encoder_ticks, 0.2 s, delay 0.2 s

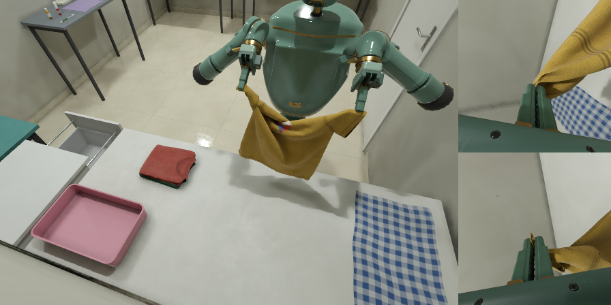R joints 74 33 -37 137 146 161 76, 472 -181 483, 86 2 -50, -50 -1 -86, 4. L joints 85 43 -50 136 100 -140 32, 475 189 482, 86 1 -51, -51 0 -86, 2. Torso joints 387. Base. Camera 1112 9 964, -58 -23 -78, -32 95 -3
2892,2426,1628,3606,3712,3878,2912,4,3017,2536,1480,3598,3187,451,2414,2,387,0,0,2048

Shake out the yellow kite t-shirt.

2845,2459,1641,3623,3742,3910,2902,1,2974,2576,1487,3617,3231,467,2418,0,388,0,0,2048
